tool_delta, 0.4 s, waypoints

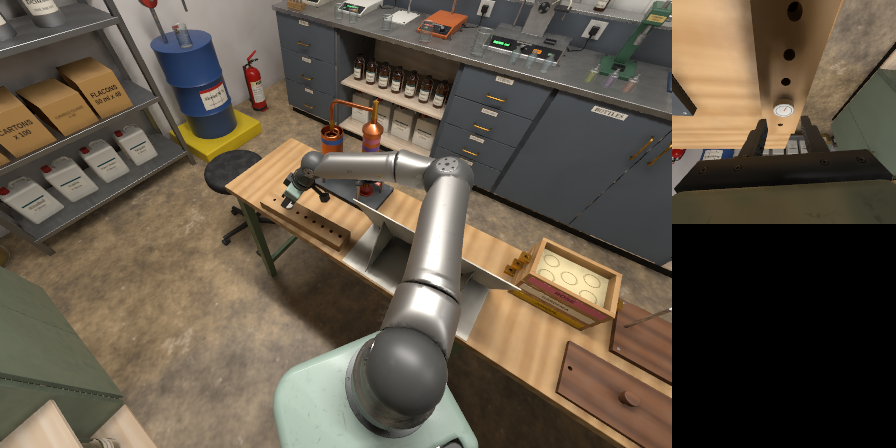R -164 719 654, -46 86 21, -42 -1 -91, 46. Base. Head -21 53. Camera 804, 0 80 60, 100 0 0

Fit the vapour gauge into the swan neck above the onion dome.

R515501524500501499500
